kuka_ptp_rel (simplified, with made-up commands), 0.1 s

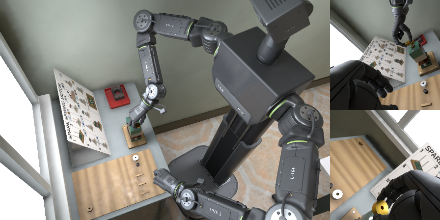R joints 67 65 -115 127 7 -58 96, 393 -228 196, 0 0 -100, 100 2 0, 17, tips 12 25 104, 20 55 105, 5 54 105, -8 34 48, -18 34 44. L joints 92 42 -133 107 27 6 46, 443 63 257, 7 -28 -96, -24 92 -29, 19, tips 13 -23 105, 20 -55 106, 6 -55 105, -8 -34 55, -18 -33 50. Torso joints 941. Base. Camera 661 303 1220, -34 -44 -83, -85 52 8

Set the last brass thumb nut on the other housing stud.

R: PTP_REL {A1 -1.01, A2 -0.45, A3 0.09, A4 -1.28, A5 -0.99, A6 0.74, A7 0.65}
R: GRIP(1.7)
R: SET_little({little_x -0.2, little_y 0.9, little_z -1.0})
L: GRIP(19.9)
